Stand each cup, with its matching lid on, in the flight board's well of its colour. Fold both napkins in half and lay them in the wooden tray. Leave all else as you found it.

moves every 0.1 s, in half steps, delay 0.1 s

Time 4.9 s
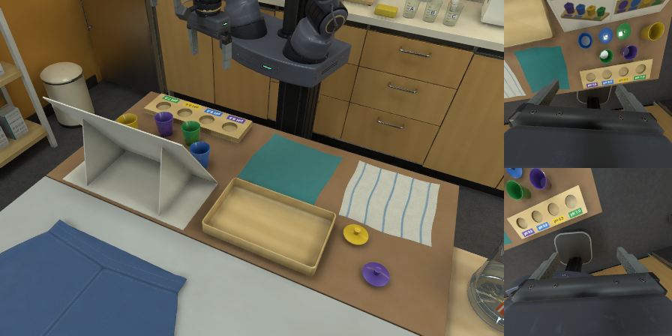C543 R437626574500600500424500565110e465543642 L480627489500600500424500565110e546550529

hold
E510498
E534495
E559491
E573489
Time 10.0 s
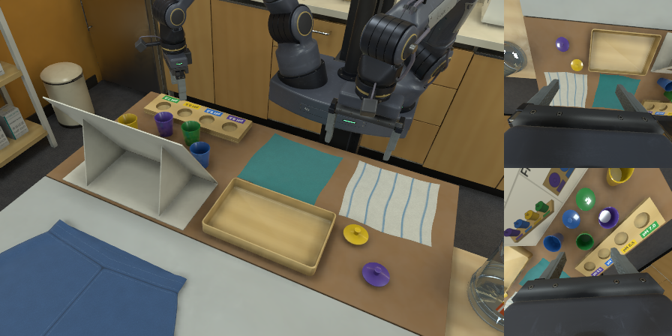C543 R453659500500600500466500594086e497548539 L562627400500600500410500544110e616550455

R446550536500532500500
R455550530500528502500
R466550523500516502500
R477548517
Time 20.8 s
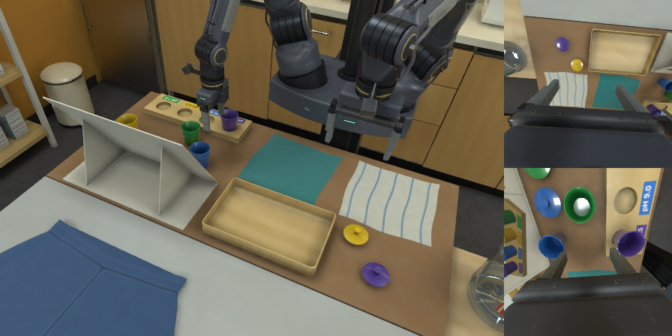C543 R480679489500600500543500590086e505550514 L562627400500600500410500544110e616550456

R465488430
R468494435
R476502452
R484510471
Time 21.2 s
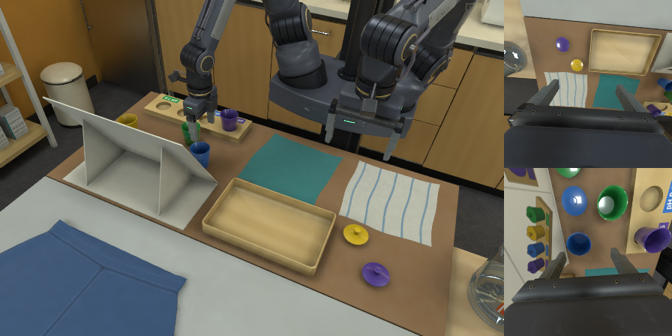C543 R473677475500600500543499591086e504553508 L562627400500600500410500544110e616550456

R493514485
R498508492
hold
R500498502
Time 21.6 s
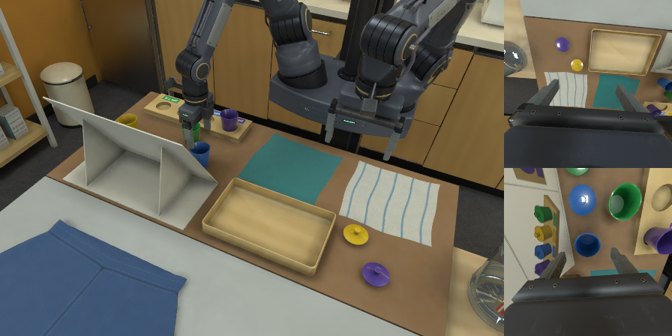C543 R471679471500600500543500590086e503556503 L562627400500600500410500544110e616550456

hold
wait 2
R502520502
R500544502
R500562502
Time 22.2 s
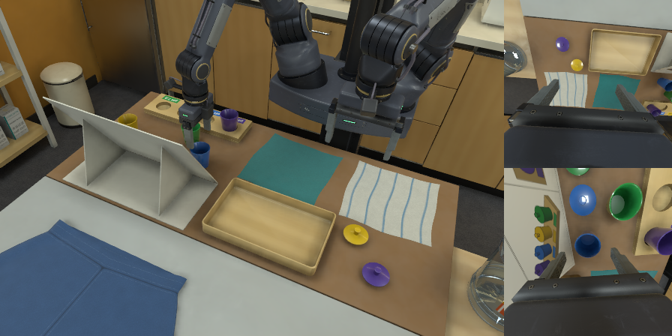C543 R471681471500600500543500590086e502557502 L562627401500600500410500544110e616550456

R500568500
R500554502
R502534502
R502516502
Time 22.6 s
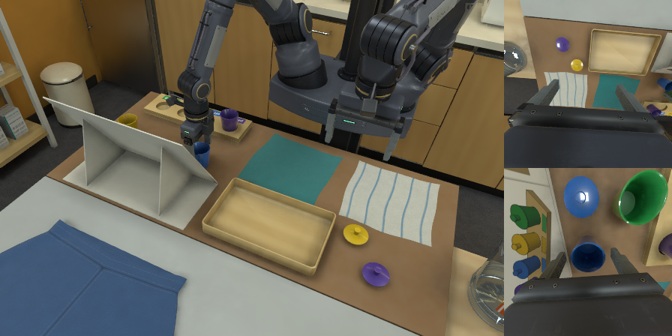C543 R471695471500600500543500590086e497566495 L562627400500600500410500544110e616550456

R500504502
hold
R502498502500500500471
hold
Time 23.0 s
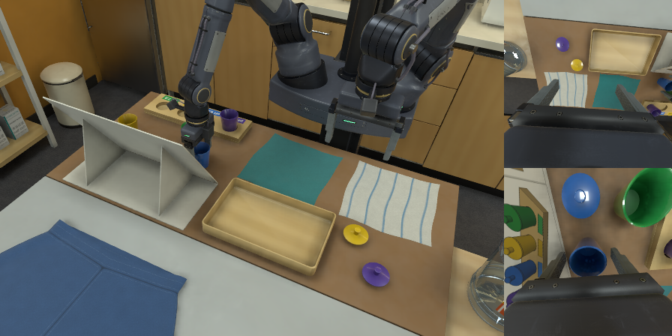C543 R471697472500600500543500590086e496567494 L562627400500600500410500544110e616550456

hold
hold
hold
hold
hold
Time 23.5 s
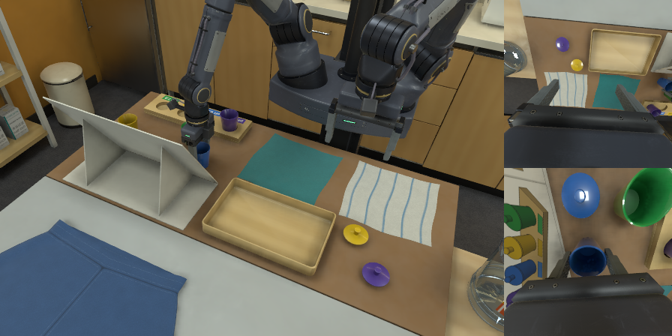C543 R471697472500600500543500590061e496567494 L562627400500600500410500544110e616550456

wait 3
R502478502
R503458505
R508444527
R513438551
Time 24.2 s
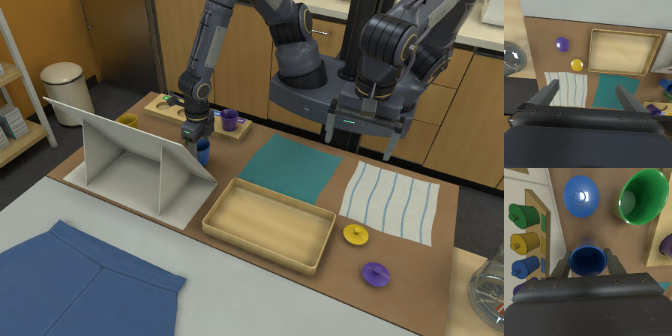C543 R471691473500600500543500590061e499562499 L562627400500600500410500544110e616550456

R515438572
R517446584
R514450589
R508456586
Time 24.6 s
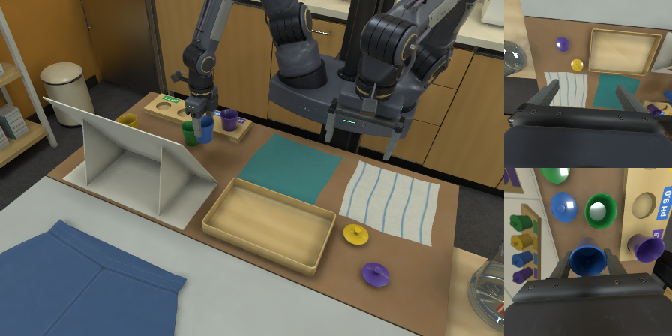C543 R474680486500600500543500590061e502552511 L562627401500600500410500544110e616550456

R498476588
R490500592
R488518590
R488528580
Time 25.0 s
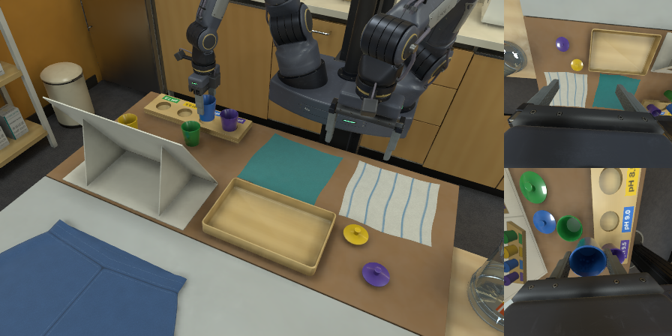C543 R474675506500600500543500591061e503547526 L562627400500600500410500544110e616550455

R493534565
R496534550
R498528531
R499522515
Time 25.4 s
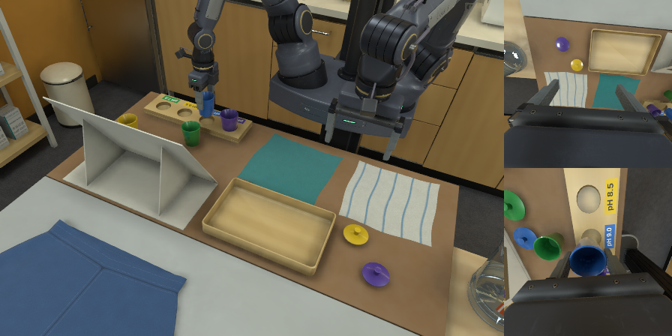C543 R472682520500600500542500591061e496550530 L562627400500600500410500544110e616550455

R501512506
hold
hold
hold
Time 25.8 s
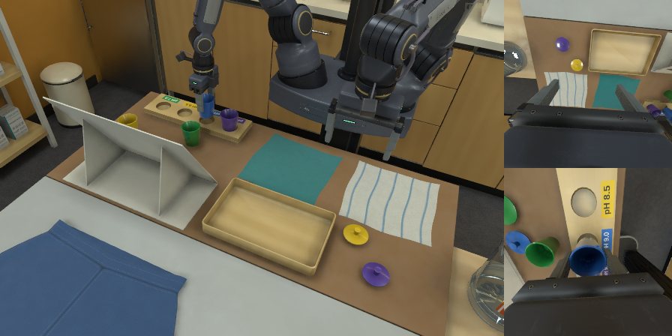C543 R471686522500600500543500591061e493552529 L562627400500600500410500544110e616550455

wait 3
R500514500
R500528500
R500530502
R502526502498500500500
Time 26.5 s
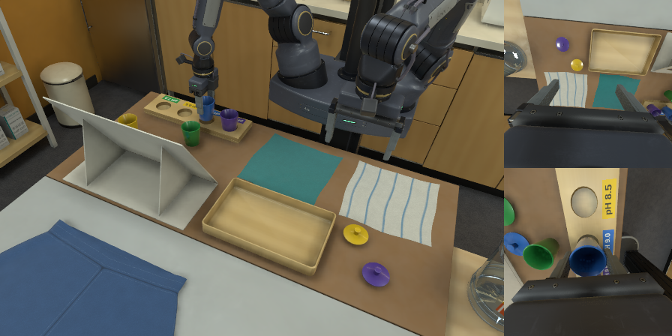C543 R471689522500600500543500590061e490554527 L562627400500600500410500544110e616550455

R502522502
R502518502
R502510502
hold
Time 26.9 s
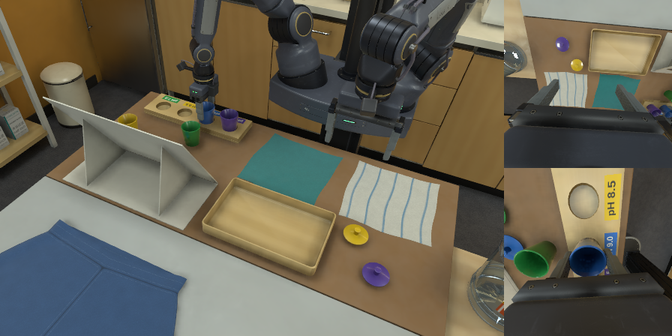C543 R471694522500600500543500590061e485559526 L562627401500600500410500544110e616550456

hold
R502498502
hold
hold
hold
R502498502500500500517
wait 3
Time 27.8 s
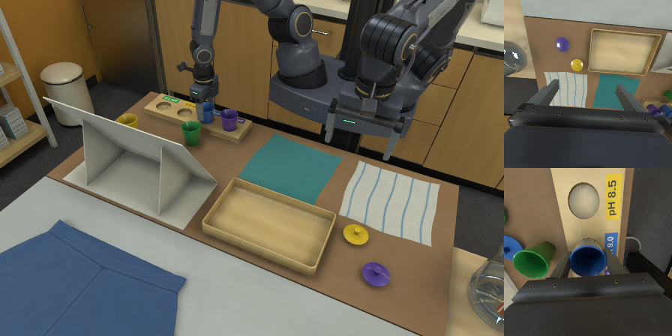C543 R471694522500600500543500590061e485559526 L562627400500600500410500544110e616550455

hold
hold
hold
hold
R502478500
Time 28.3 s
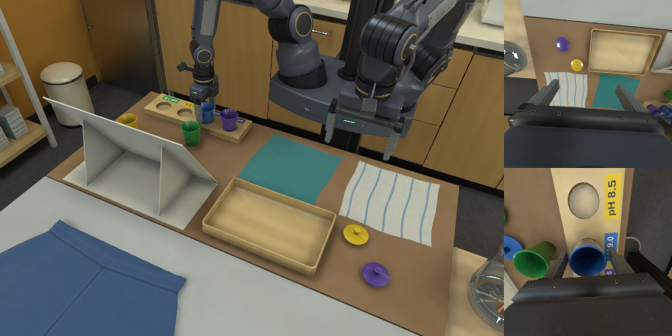C543 R471694522500600500543500590078e485559526 L562627400500600500410500544110e616550455

R502456500
R500448502
R494452501
R468460492
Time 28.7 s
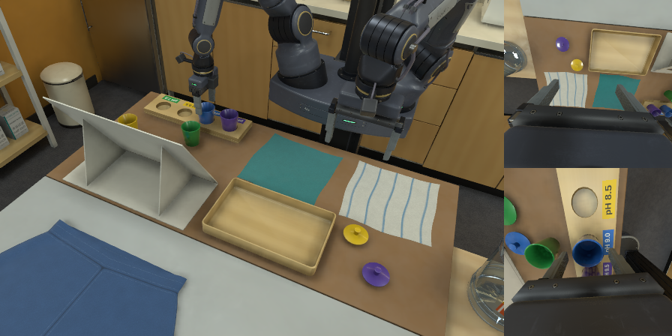C543 R471686522500600500543500590078e492553529 L562627401500600500410500544110e616550456

R437468482500500500503
R414480479
R405490477500500500504
R416496479
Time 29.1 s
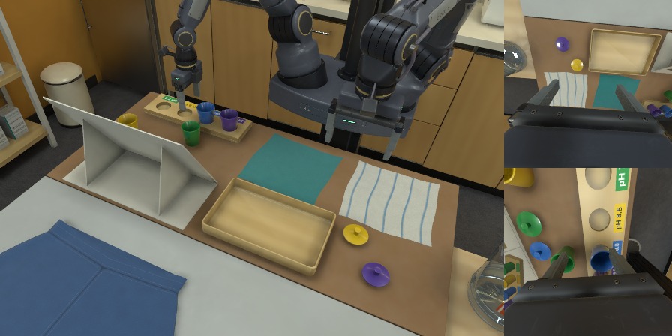C543 R453680517500600500543500590082e491553528 L562627400500600500410500544110e616550455

R431498482
R442498485
R446494487500500502503
R433488483
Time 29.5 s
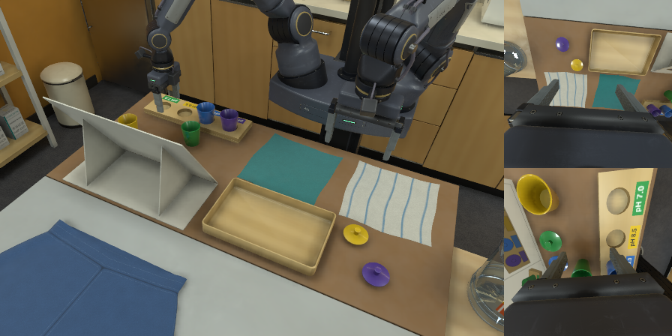C543 R439679514500600500543500590085e486558525 L562627401500600500410500544110e616550456

R414484479500500500500
R405486477
R407490476
R420496478
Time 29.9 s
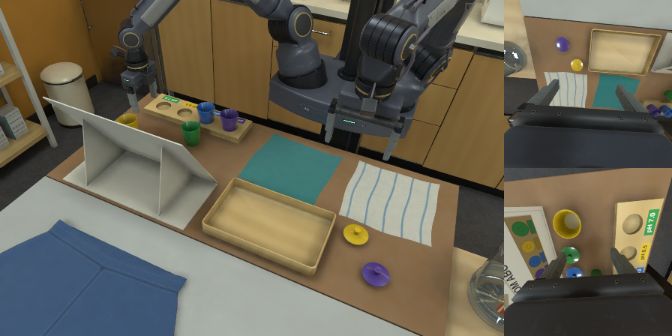C543 R421677509501600500543500590085e480565522 L562627400500600500410500544110e616550456

R439502484
R459508490
R478512494
R493508497
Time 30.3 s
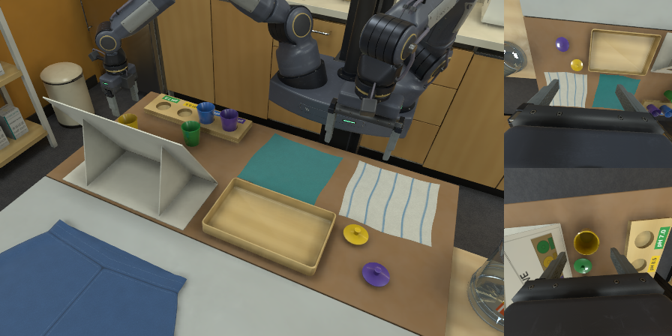C543 R409679506501600500543500590085e473575519 L562627401500600500410500544110e616550456

R500502500
hold
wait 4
R502494502
hold
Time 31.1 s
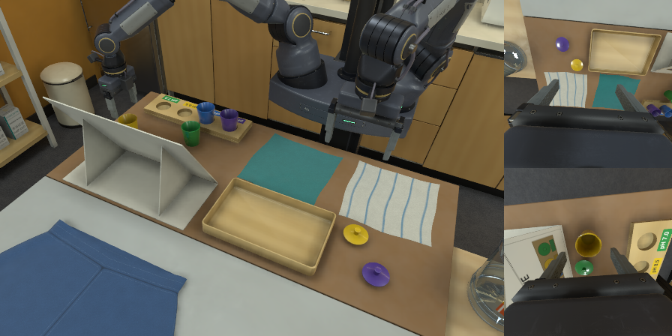C543 R408680506500600500543500590085e472576518 L562627401500600500410500544110e616550456

hold
hold
R502520502
R502544502
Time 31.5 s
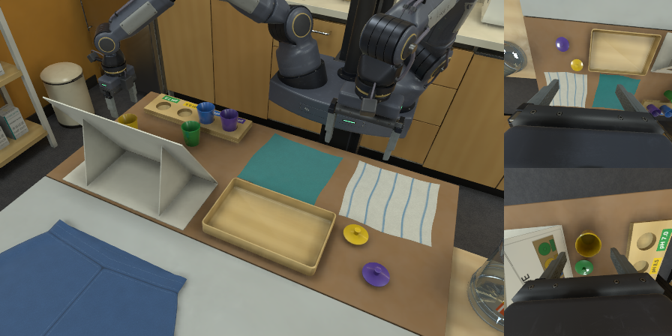C543 R408679506500600500543500590085e472576518 L562627401500600500410500544110e616550456

R502562502
R502566502
R502552502
R502534502
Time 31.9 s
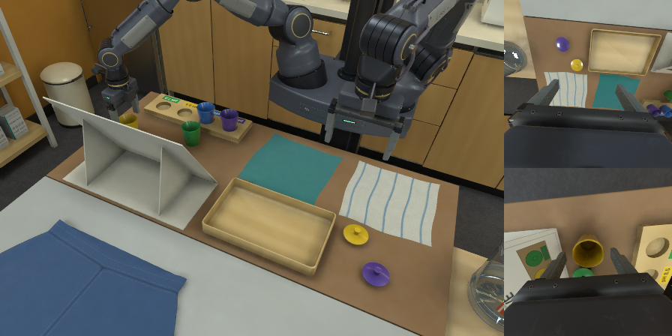C543 R408692506500600500543500590085e468583517 L562627400500600500410500544110e616550456

R502514502
R502502502
hold
R502498502500500500472
hold
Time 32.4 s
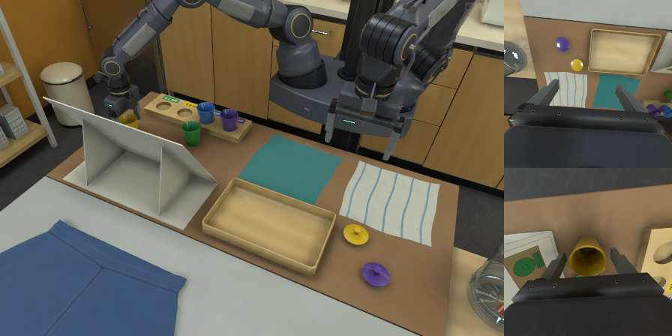C543 R408697506500600500543500590085e467586516 L562627401500600500410500544110e616550456

hold
hold
hold
hold
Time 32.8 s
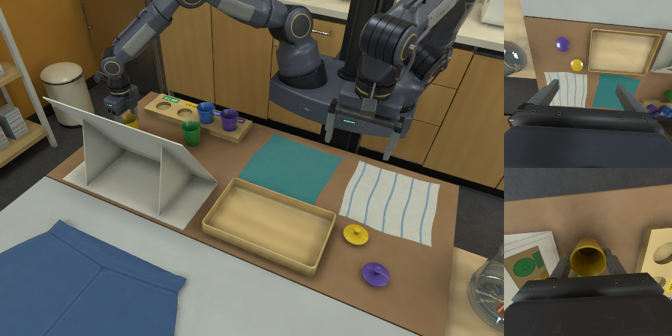C543 R408697506500600500543500590060e467587517 L562627401500600500410500544110e616550456

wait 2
R502478502
R507460503
R528452515
R553456530
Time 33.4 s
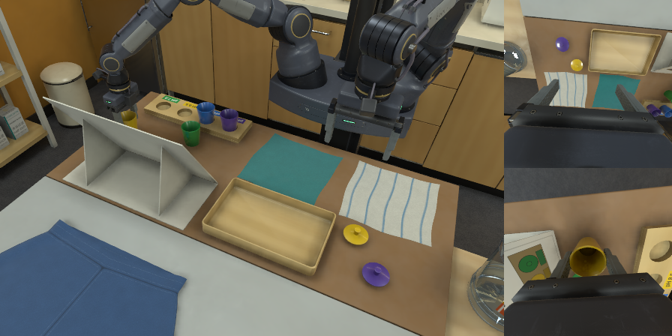C543 R408693507500600500543500590060e468584517 L562627401500600500410500544110e616550456

R570466541
R574478544500500500500
R567486539
R557490531
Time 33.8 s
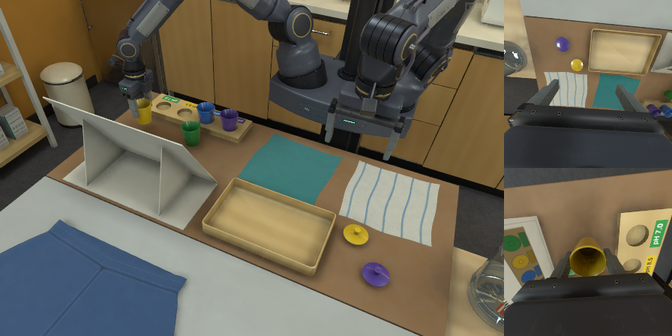C543 R424686515500600500543500590060e477568523 L562627401500600500410500544110e616550456

R553490530
R554486532
R568486541
R577488545
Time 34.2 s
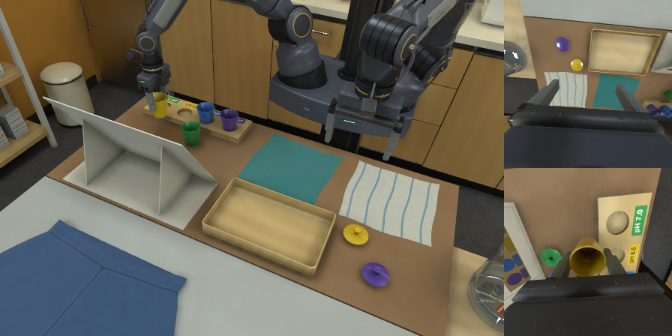C543 R434684521500600500543500590060e481562527 L562627400500600500410500544110e616550456

R572494542
R556502533
R537510523
R521514512
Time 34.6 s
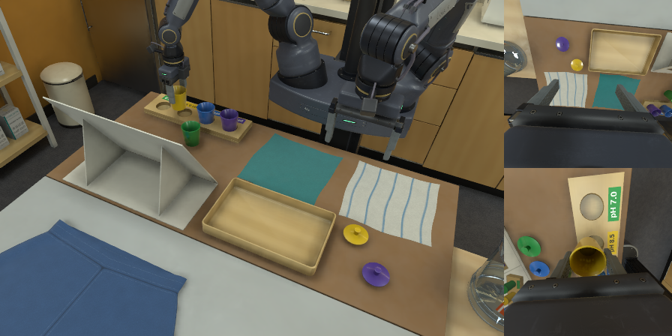C543 R449683530500600500543500590060e487556533 L562627401500600500410500544110e616550455

R509508506
hold
R502498502
hold
hold
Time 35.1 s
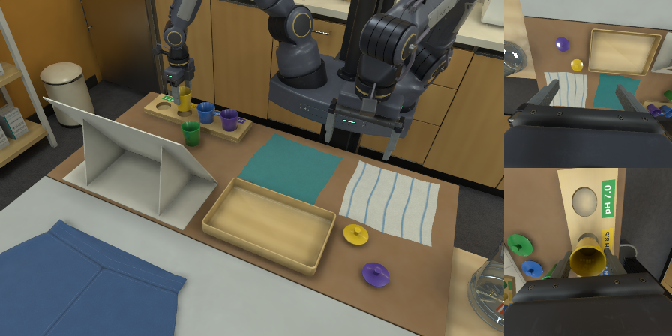C543 R451685531500600500543500590060e486556533 L562627401500600500410500544110e616550455

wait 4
R502498500
hold
hold
hold
R500514502
R500530502
R500532500
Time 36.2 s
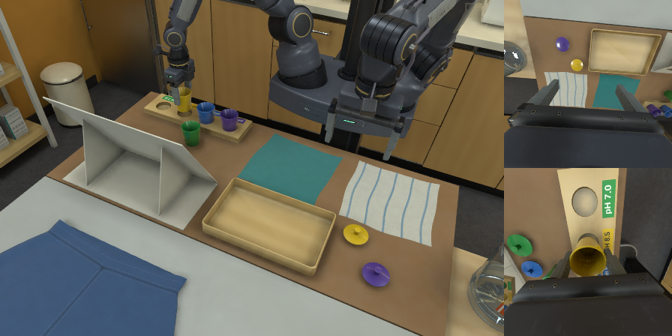C543 R451687531500600500543500590060e485557533 L562627401500600500410500544110e616550455

R502526502
R502520502
R504518501
hold
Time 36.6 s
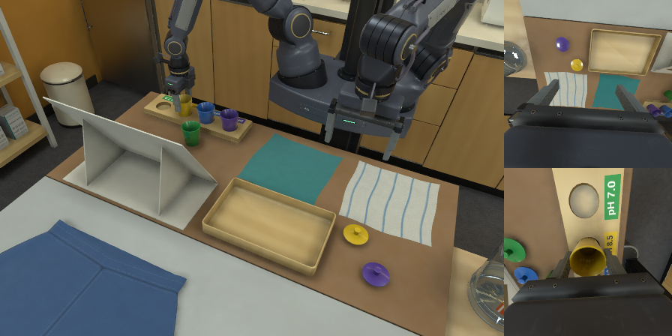C543 R451694531500600500543500590060e479563532 L562627401500600500410500544110e616550455

hold
R502500500
hold
R502498502
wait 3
R502498500500500500518
hold
hold
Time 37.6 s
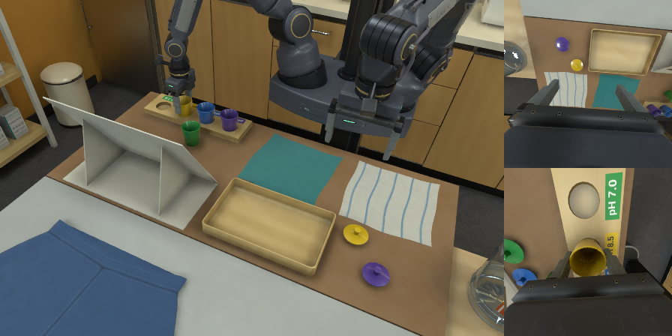C543 R451695531500600500543500590060e479563532 L562627401500600500410500544110e616550455

R502498502
hold
hold
hold
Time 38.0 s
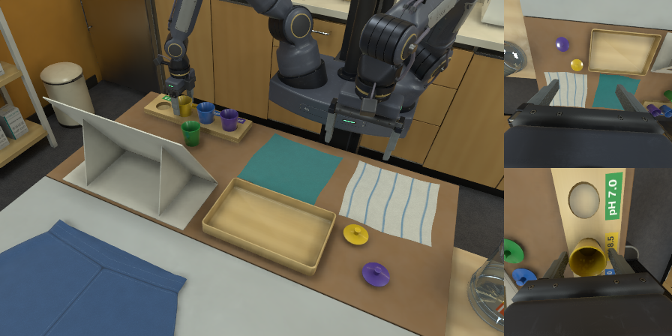C543 R451694531500600500543500590078e479563532 L562627401500600500410500544110e616550455

hold
R502478502500504500500
R502456500500506500500
R502450500498510502500
R504452497500516500503
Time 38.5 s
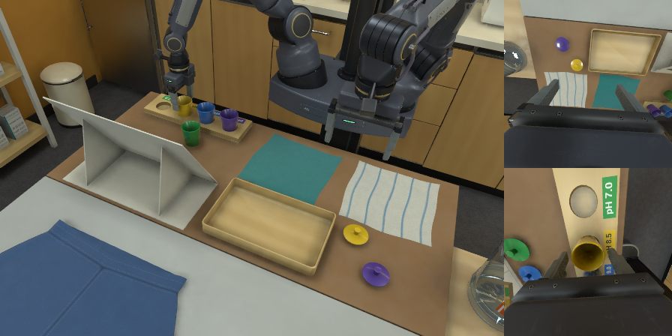C543 R451689531500600500546500589078e482560532 L562627401500600500410500544110e616550455

R510456478500522500500
R515462456500526500504
R519474443500526500500
R520488441500526500500
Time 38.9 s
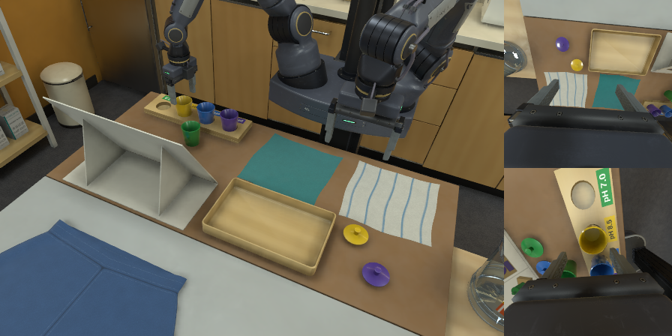C543 R453680525500600500560500580082e490553531 L562627401500600500410500544110e616550455

R520494447500522500500
R517494454500518500504
R518488447500522500500
R522484436500526500500
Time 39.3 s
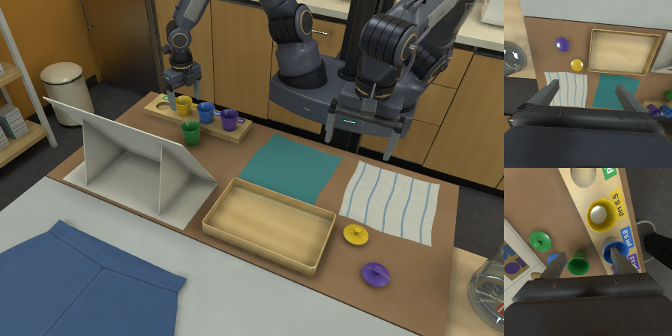C543 R456679513500600500573500569086e494552524 L562627400500600500410500544110e616550455

R523490434500522500500
R519500445500516502500
R513508465
R509514482
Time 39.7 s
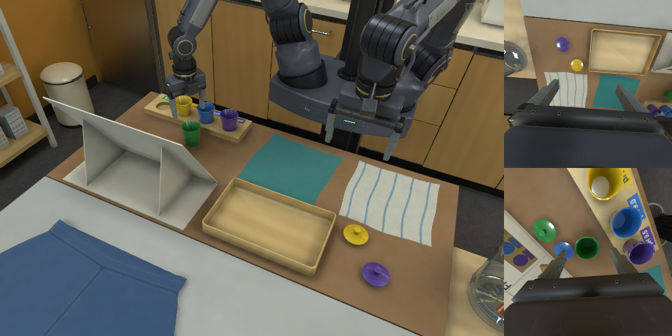C543 R460678499499600500582500557086e499552515 L562627400500600500410500544110e616550456

R505510493
hold
hold
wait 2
R502522502
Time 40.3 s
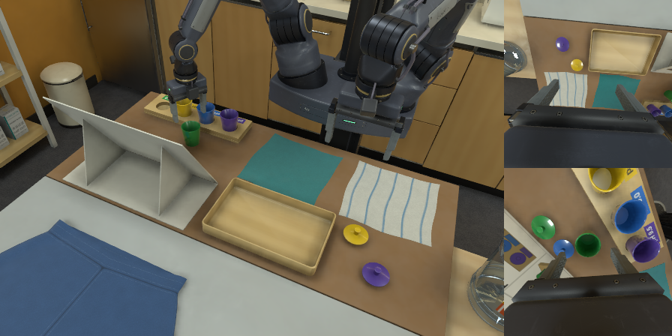C543 R461679498499600500582500557086e499553512 L562627400500600500410500544110e616550456

R500546502
R500560500
R500566500
R500552502
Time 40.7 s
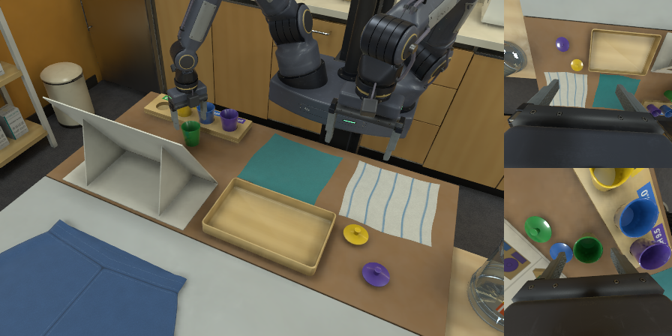C543 R461690498499600501582500557086e492561507 L562627400500600500410500544110e616550456

R500536502
R502516502
hold
R502498502
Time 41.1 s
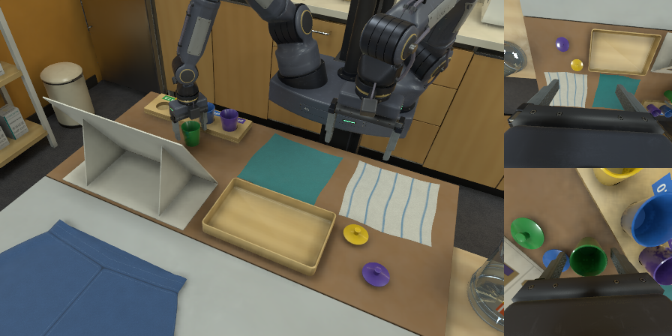C543 R461697498499600500582500557086e488565505 L562627400500600500410500544110e616550456

R500498500500500500471
hold
hold
hold
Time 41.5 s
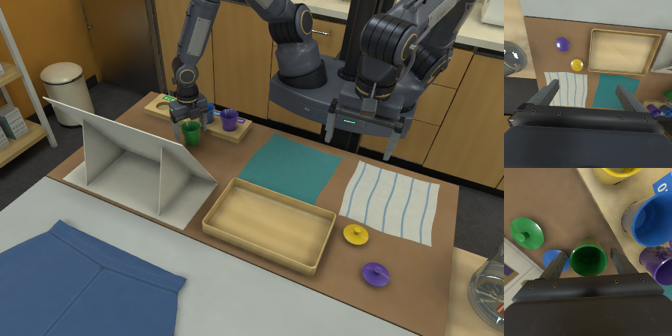C543 R461697498499600500582500557086e488565505 L562627400500600500410500544110e616550456

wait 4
R502498502
hold
hold
R502480502
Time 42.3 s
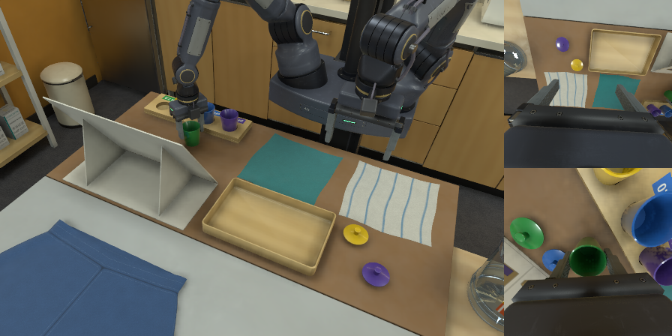C543 R461697498499600500582500557061e488565505 L562627400500600500410500544110e616550456

R497464505498500498500
R481454516
R458452533
R438456547
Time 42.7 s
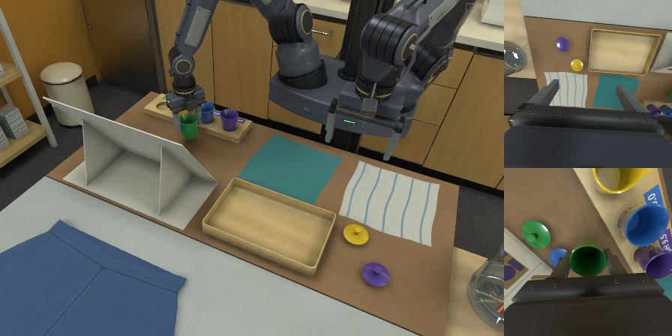C543 R458689500500600499582500557061e490561509 L562627400500600500410500544110e616550456

R426464556
R416470560
R420476559
R429482572
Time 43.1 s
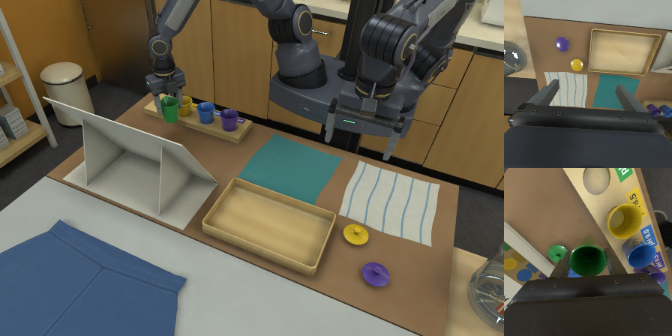C543 R441682512500600499582500557061e487559518 L562627401500600500410500544110e616550456

R447486580
R468490590
R488494588
R500506578
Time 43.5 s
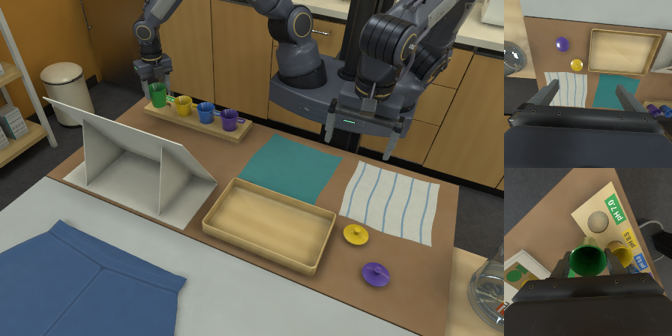C543 R430680533500600499582500557061e481561529 L562627401500600500410500544110e616550456

R503520554
R503526532
R503524514
hold
